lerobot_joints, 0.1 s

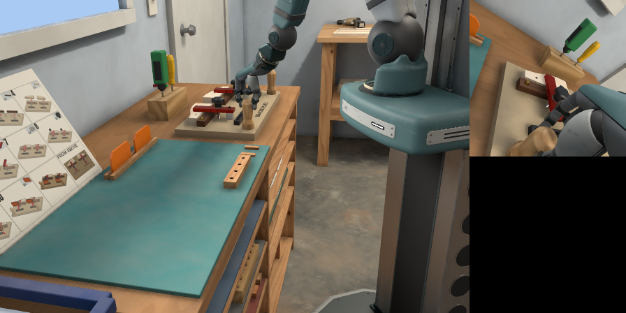R joints 61 20 139 -18 1, 292 -380 902, 2 -2 -100, 46 -89 3, 16, tips 9 26 125, 20 68 126, 6 45 69. Torso joints 635. Base. Camera 671 858 1284, -24 -89 -39, -96 27 -3
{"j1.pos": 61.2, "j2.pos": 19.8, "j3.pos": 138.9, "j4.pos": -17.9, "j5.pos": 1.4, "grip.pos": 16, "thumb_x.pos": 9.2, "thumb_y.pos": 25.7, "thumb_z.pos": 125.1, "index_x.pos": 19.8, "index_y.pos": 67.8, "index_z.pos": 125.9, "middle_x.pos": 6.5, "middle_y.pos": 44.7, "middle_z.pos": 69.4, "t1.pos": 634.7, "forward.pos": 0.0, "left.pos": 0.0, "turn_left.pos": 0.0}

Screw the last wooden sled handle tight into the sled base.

{"j1.pos": 61.3, "j2.pos": 19.7, "j3.pos": 139.0, "j4.pos": -17.8, "j5.pos": 1.4, "grip.pos": 1, "thumb_x.pos": 18.9, "thumb_y.pos": 43.5, "thumb_z.pos": 119.9, "index_x.pos": 16.6, "index_y.pos": 51.1, "index_z.pos": 120.8, "middle_x.pos": 6.5, "middle_y.pos": 44.7, "middle_z.pos": 68.7, "t1.pos": 634.7, "forward.pos": 0.1, "left.pos": 0.0, "turn_left.pos": 0.0}
